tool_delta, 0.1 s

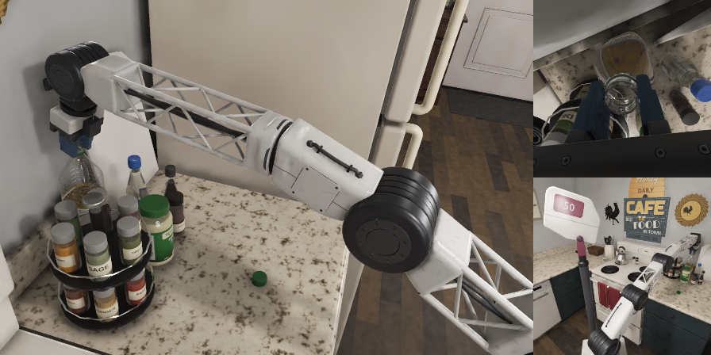R -363 537 827, -23 97 12, 44 0 90, 30. Camera 816, 5 58 82, 100 -9 0

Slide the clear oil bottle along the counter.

R500500500500500500470
